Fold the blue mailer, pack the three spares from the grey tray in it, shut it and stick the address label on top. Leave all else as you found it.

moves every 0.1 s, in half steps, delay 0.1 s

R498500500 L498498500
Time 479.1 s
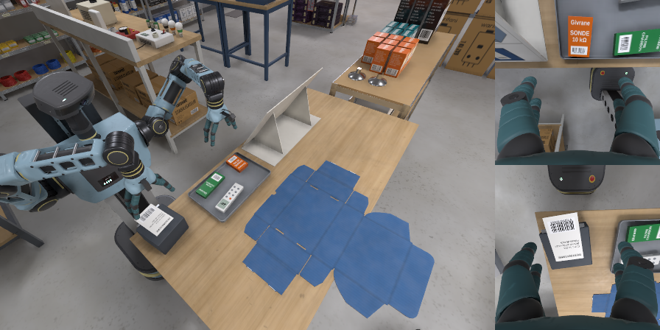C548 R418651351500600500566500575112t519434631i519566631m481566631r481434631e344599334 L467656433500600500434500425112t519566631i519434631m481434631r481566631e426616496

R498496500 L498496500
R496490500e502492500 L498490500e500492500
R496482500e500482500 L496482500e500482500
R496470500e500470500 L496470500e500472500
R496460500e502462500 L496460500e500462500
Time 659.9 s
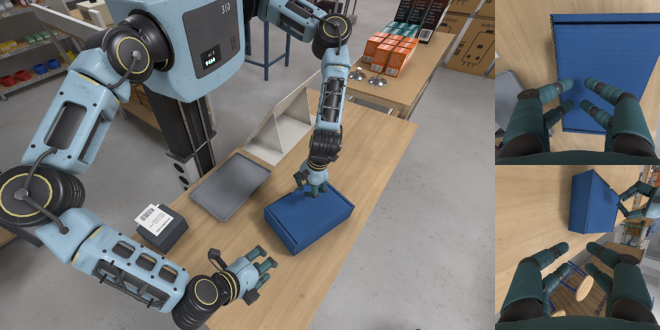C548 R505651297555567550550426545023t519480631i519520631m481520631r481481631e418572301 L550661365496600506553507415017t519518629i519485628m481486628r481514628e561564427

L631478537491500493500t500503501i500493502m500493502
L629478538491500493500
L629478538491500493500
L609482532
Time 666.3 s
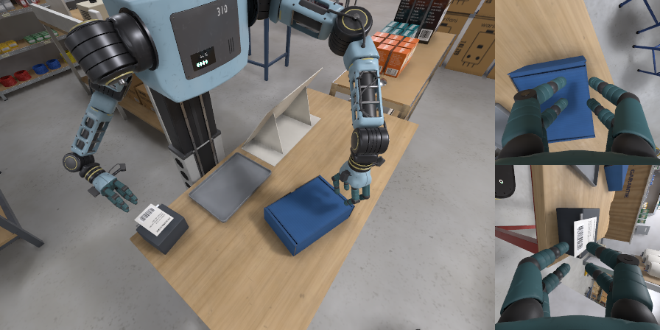C548 R393665358572551453543414473024t519480631i519520631m481520631r481481631e398581411 L573656352501600498537497407030t519523631i519477631m481477631r481523631e569561419

hold
hold
hold
R500500500
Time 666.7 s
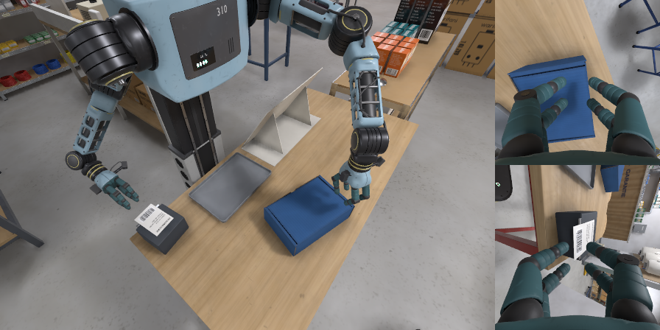C548 R393665359573549453542413473024t519480631i519520631m481520631r481481631e397581411 L573656352501600498537497407030t519523631i519477631m481477631r481523631e569561419

hold
R500502498
hold
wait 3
R500508504506500501500
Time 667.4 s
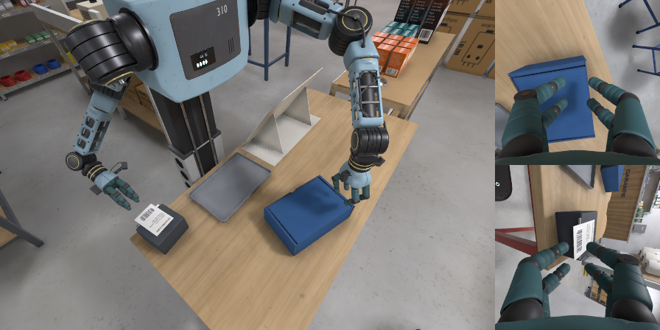C548 R393665358573549453542413473024t519480631i519520631m481520631r481481631e397582410 L573656352501600498537497407030t519523631i519477631m481477631r481523631e569561419

R504532519520502502500
R508570541544504507500
R508612573571508514500
R503648615596512527500e480506480
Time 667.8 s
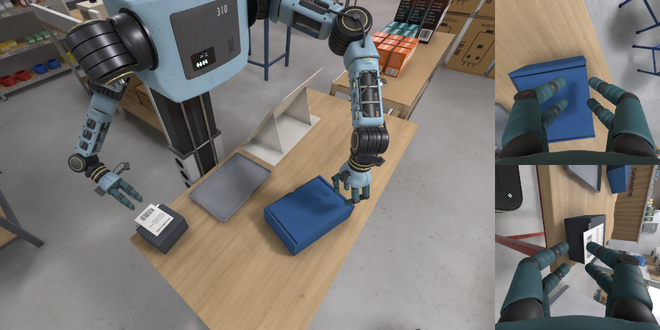C548 R394675364571560462543421456024t519480631i519520631m481520631r481481631e397583409 L573656352501600498537497407030t519523631i519477631m481477631r481523631e569561419

R485666657612512545500e473504473
R454664696617510567500e469502470
R412642716607506590500e467502468
R368606709585496608500e466500466
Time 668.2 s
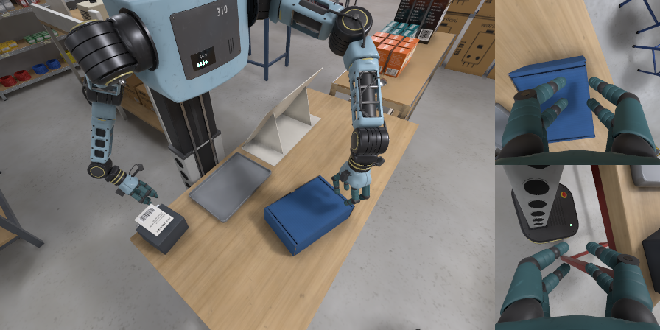C548 R389702393547588505554476419024t519480631i519520631m481520631r481481631e392585404 L573656352501600498537497407030t519523631i519477631m481477631r481523631e569561419

R332566677552484612500e464498464
R317530623517470602500e462498462
R330504566487460579500e464498460
R363488519466456549500e466498460
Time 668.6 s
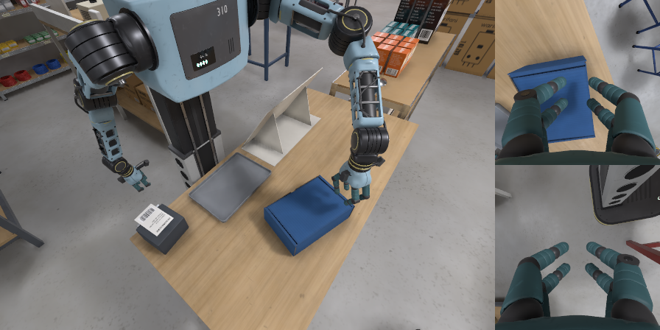C548 R361711417491596526561526425024t519480631i519520631m481520631r481481631e387584398 L573656352501600498537497407030t519523631i519477631m481477631r481523631e569561419

R406480494460456516500e472498463
R445474488465462490500e477500467
R479472494475470471500e483498474
R500472504488480464500e484496478
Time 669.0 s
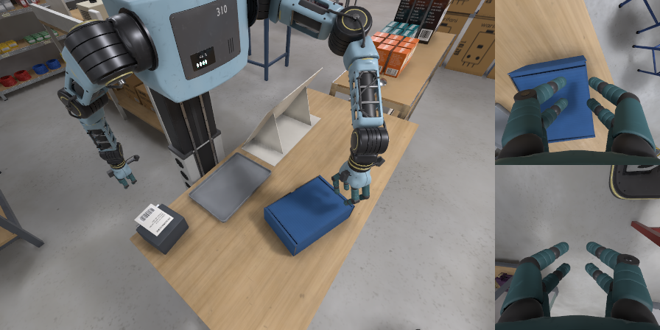C548 R349707415485599503576514437024t519480631i519520631m481520631r481481631e382584392 L573656352501600498537497407030t519523631i519477631m481477631r481523631e569561419

R507474509495488469500e488496485
R507482509500494478500
hold
hold
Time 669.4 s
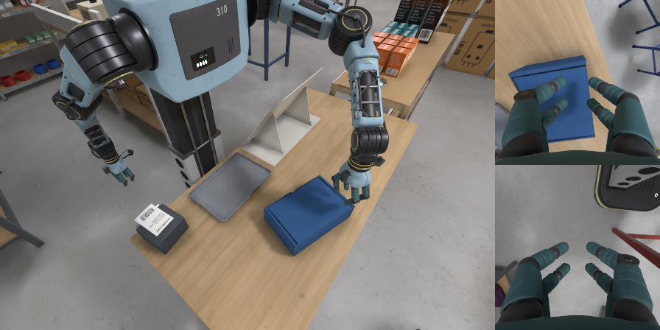C548 R350704416499600501580502440024t519480631i519520631m481520631r481481631e381584390 L573656352501600498537497407030t519523631i519477631m481477631r481523631e569561419

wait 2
R500500502
hold
R502500498
R523506474493496491500
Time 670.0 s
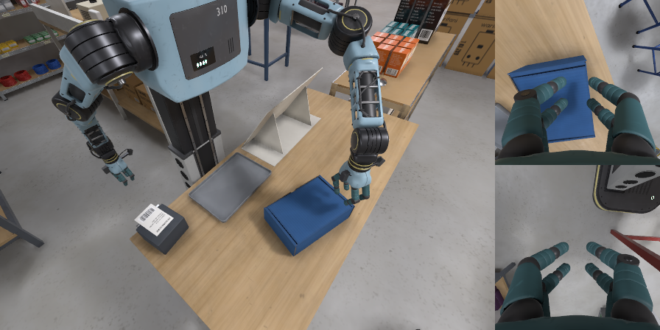C548 R350704416499600501580501441024t519480631i519520631m481520631r481481631e381584390 L573656352501600498537497407030t519523631i519477631m481477631r481523631e569561419

R560512430483490472500e487502472
R612512380469486448500e480504445
R660494341458482427500e471504416
R686456325451482412500e467500394
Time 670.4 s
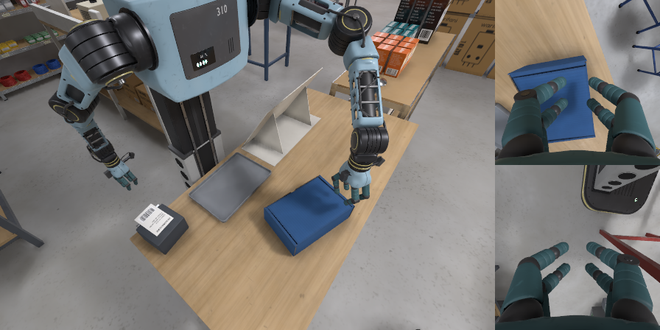C548 R362706404516598491582481446024t519480631i519520631m481520631r481481631e378584383 L573656352501600498537497407030t519523631i519477631m481477631r481523631e569561419

R679408333450486406500e468494374
R643366351454494408500e473484364
R588340373458504421500e481476365
R534334391465510438500e488468376
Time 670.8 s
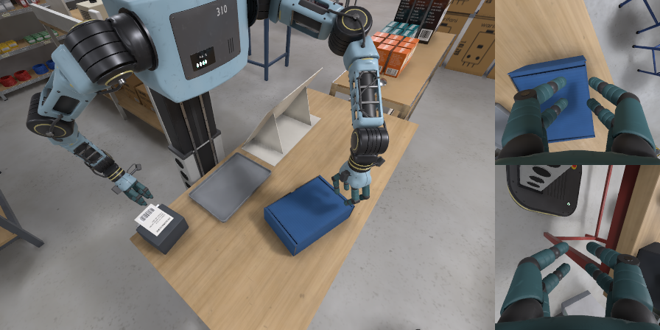C548 R391692377560574471564433462024t519480631i519520631m481520631r481481631e372581362 L573656352501600498537497407030t519523631i519477631m481477631r481523631e569561419

R494350409469514456500e497472395
R476380429475514473500e501474422
R475420453482510484500e503486452
R485456474e503492476
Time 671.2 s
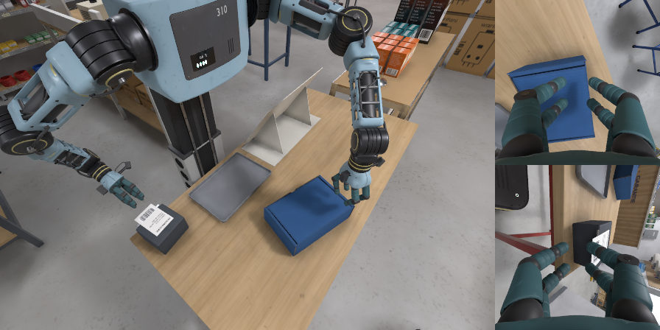C548 R392669362572554457545416470024t519480631i519520631m481520631r481481631e372576347 L573656352501600498537497407030t519523631i519477631m481477631r481523631e569561419

R493480491492504495500
hold
hold
hold
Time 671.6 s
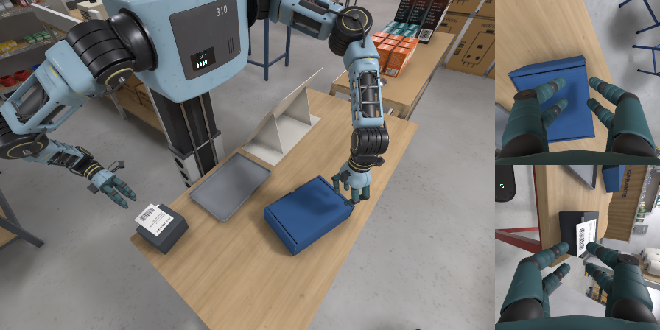C548 R390665360573550453542414473024t519480631i519520631m481520631r481481631e372576346 L573656352501600498537497407030t519523631i519477631m481477631r481523631e569561419

hold
hold
hold
R500498504
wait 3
R517514492
R534528480t500502500i500497500m500498500r500502500
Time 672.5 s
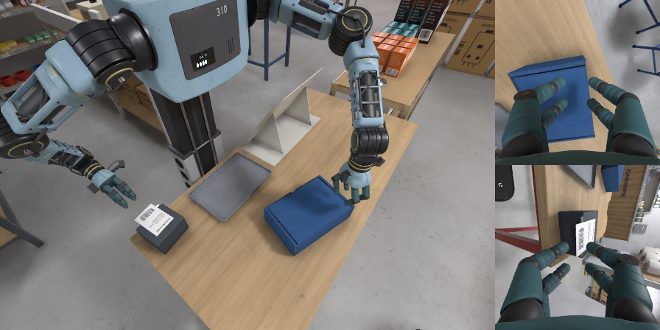C548 R390665360573550453542413473024t519480631i519520631m481520631r481481631e372576346 L573656352501600498537497407030t519523631i519477631m481477631r481523631e569561419

R547538471t500503499i500496499m500495498r500505498
R550538469t500502500i500497500m500498500r500502500
R550528469t500502499i500497499m500496499r500504499
R545516473t500503501i500497501m500497501r500503501
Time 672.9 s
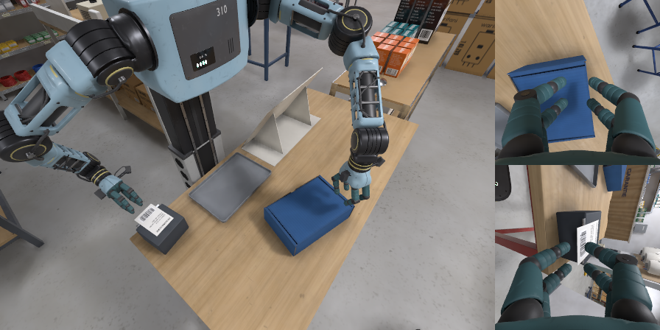C548 R397670355573550453542413473018t519483630i519517630m481517630r481483630e374578345 L573656352501600498537497407030t519523631i519477631m481477631r481523631e569561419

R534508480t500504501i500497501m500496501
R521504488i500497501m500497501r500503501
Rt500505500i500496500m500495500r500504500
R504500498500498500500t500506500i500495500m500494500r500505500
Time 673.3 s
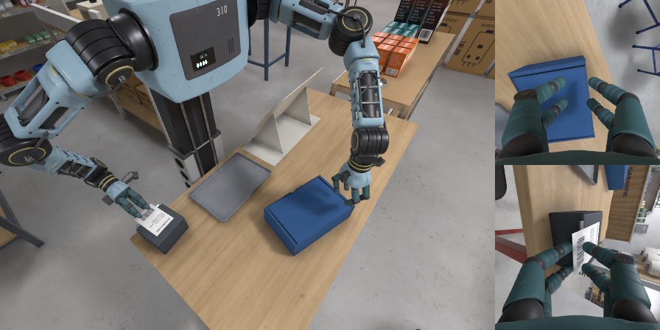C548 R403672352573550453542413473011t519486631i519514631m481513631r481487631e374578342 L573656352501600498537497407030t519523631i519477631m481477631r481523631e569561419

Rt500506500i500495500m500494500r500505500
Rt500505500i500495500m500495500r500505500
Rt500505500i500495500m500495500r500505500
Ri500497500m500499500r500505500
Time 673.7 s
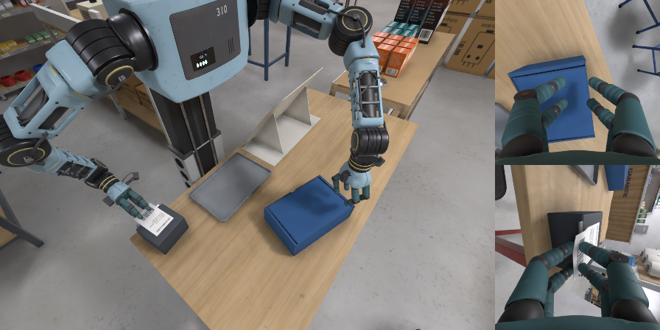C548 R403672351573550454542413473001t519492632i519509631m481508632r481491631e374578342 L573656352501600498537497407030t519523631i519477631m481477631r481523631e569561419

Rt500504498i500495498m500494497r500505498
Rt500507496i500490495m500488494r500509495
Rm500487494r500509495
hold
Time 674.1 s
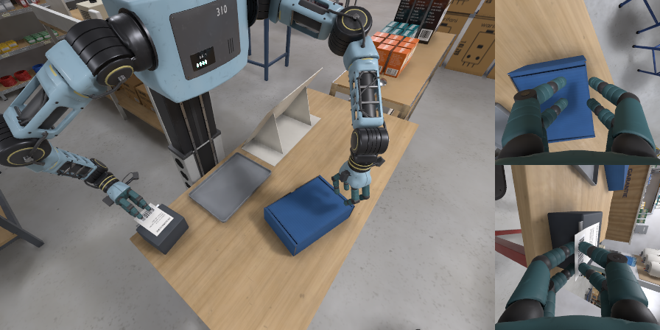C548 R403672351573550453542413473000t519494631i519508631m481508632r481493631e374578342 L573656352501600498537497407030t519523631i519477631m481477631r481523631e569561419

Rm500489495
Rr500508496
hold
Re505504492
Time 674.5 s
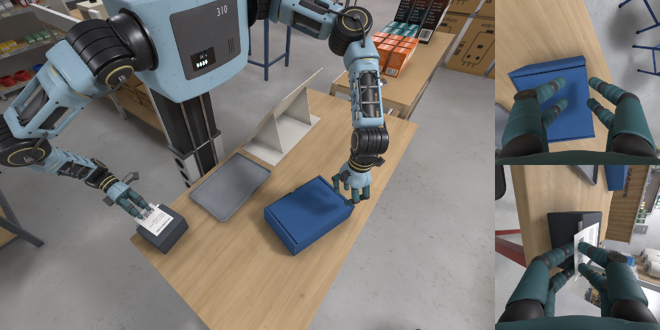C548 R403672351573550453542413473000t519494631i519508631m481507631r481494631e375578342 L573656352501600498537497407030t519523631i519477631m481477631r481523631e569561419

Re509508487
R500498504
R498490504e508502485
R495480506
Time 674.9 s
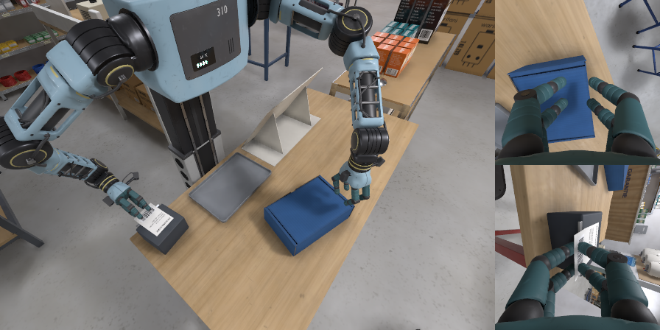C548 R403672351573550453542413473000t519494631i519508631m481507631r481494631e376579340 L573656352501600498537497407030t519523631i519477631m481477631r481523631e569561419

R491470509
R487460513
R498448516500502500500
R521438512498504498500
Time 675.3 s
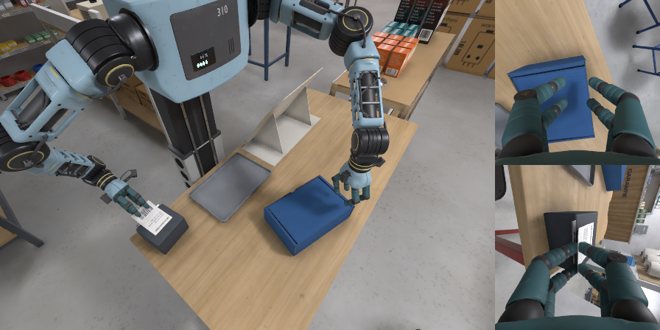C548 R402667352573550454543414473000t519495630i519508631m481507631r481494630e375575337 L573656352501600498537497407030t519523631i519477631m481477631r481523631e569561419

R557430510498506498500
R588424508496508498500
R608422506496510496500
R618422505496510496500
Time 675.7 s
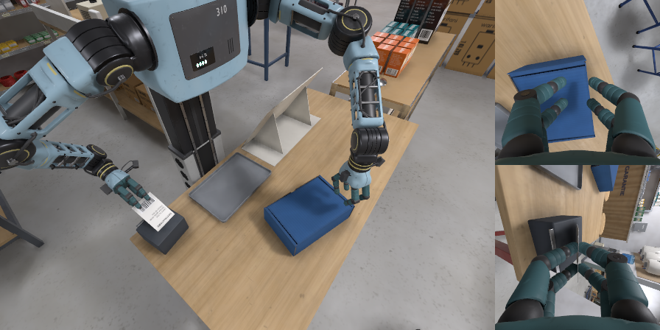C548 R411656354571550450541413472000t519495630i519508631m481507631r481494630e375570332 L573656352501600498537498407030t519523631i519477631m481477631r481523631e569561419

R626432504496510496500
R632446505496510496500t500503498i500491495
R638466505496512496500
R642482504495512493500
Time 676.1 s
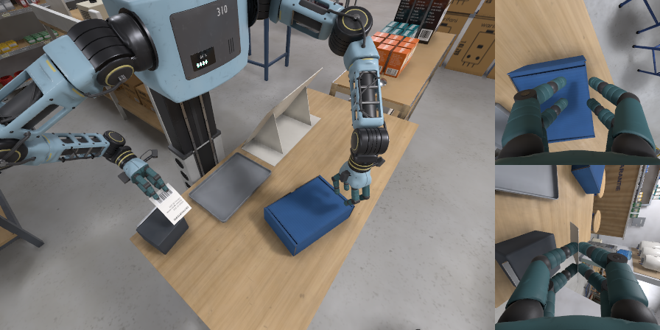C548 R431646354568549445538413470000t519495630i519507630m481507631r481494630e376570331 L573656352501600498537497407030t519523631i519477631m481477631r481523631e569561419

R644492504495512493500
R646496504496512496500e525580545
R646496506496512496500
R646498506498512496500
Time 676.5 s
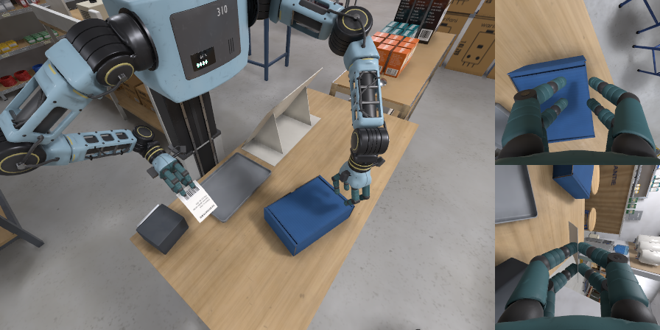C548 R454645354565545439534411470000t519495630i519507630m481507631r481494630e379582338 L573656352501600498537497407030t519523631i519477631m481477631r481523631e569561419

R646498506498512496500
R646498504498512496500
R644500504498512498500
R644500504498512498500
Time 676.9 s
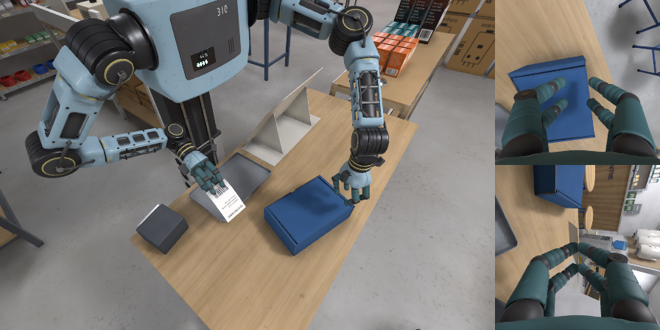C548 R477645354561543433530410469000t519495630i519507630m481507631r481494630e388597349 L573656352501600498537497407030t519523631i519477631m481477631r481523631e569561419

R644500504498510498500
R646498504498510496500
R646498504498510496500e625560556
R646498506498512496500e633548553
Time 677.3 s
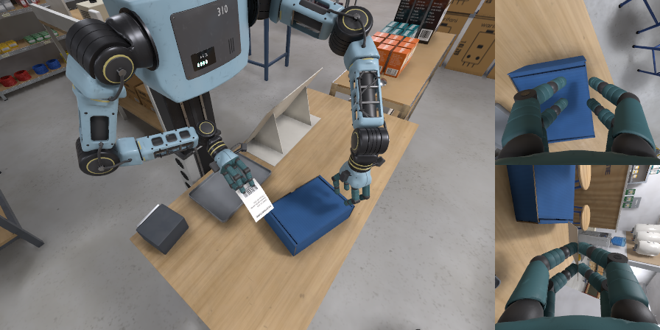C548 R500645355557541428526409469000t519495630i519507630m481507631r481494630e405608360 L573656352501600498537497407030t519523631i519477631m481477631r481523631e569561419

R644498506498512498500e639536550
R646498506498512498500
R644498504498512498500
R638498505500510496500
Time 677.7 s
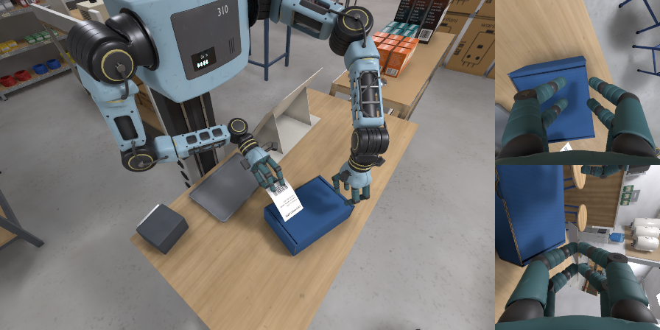C548 R523646355552538423522408469000t519495630i519507630m481507631r481494630e428613368 L573656352501600498537497407030t519523631i519477631m481477631r481523631e569561419

R600496505t500503499i500492497m500489495
R556496504502502498500
hold
hold
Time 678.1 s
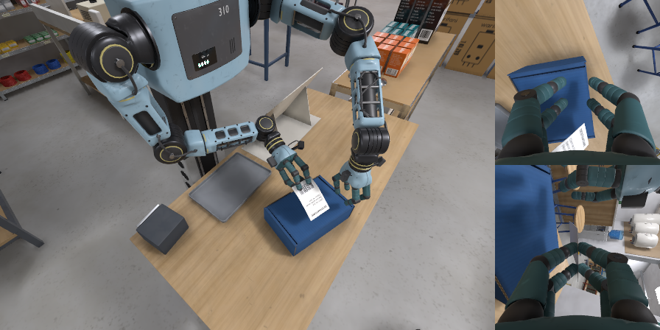C548 R539645355549537421520407468000t519494630i519507630m481506631r481494630e441612372 L574656352501600498537497407030t519523631i519477631m481477631r481523631e569561419

hold
hold
hold
hold
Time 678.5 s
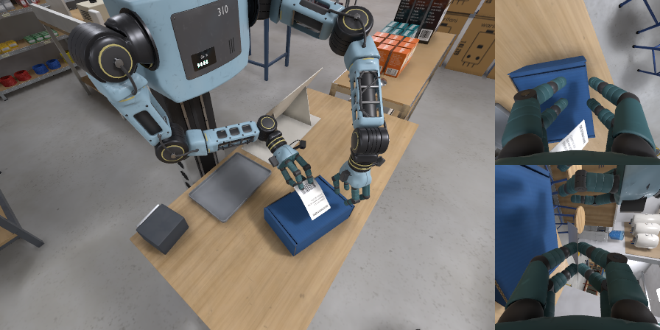C548 R539645356549538422520407468000t519494630i519507630m481506631r481494630e441612372 L573656352501600498537497407030t519523631i519477631m481477631r481523631e569561419

R496500500
R496500498
hold
hold
hold
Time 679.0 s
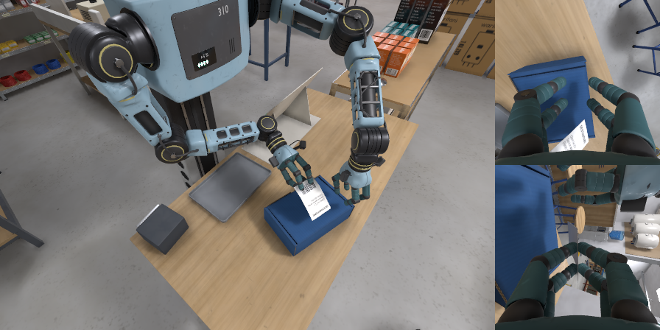C548 R539645355549538422520407468000t519494630i519507630m481506631r481494630e441612372 L573656352501600498537497407030t519523631i519477631m481477631r481523631e569561419

R496524504502500502500
R493548507504500502500
R491566509508500505500e515498492
R489570511510500505500e520498484
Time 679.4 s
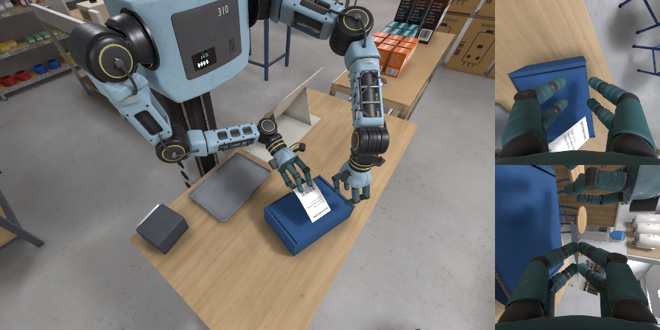C548 R538651356549540422521408467000t519494630i519507630m481506631r481494630e442612372 L573656352501600498537497407030t519523631i519477631m481477631r481523631e569561419

R489562511511500507500e516500486
R487552513513500507500e509500495
R489542513515500510500e507500495
R488536515515500510500e504500496 L492498499500498500500t500495500i500506500m500505500r500495500
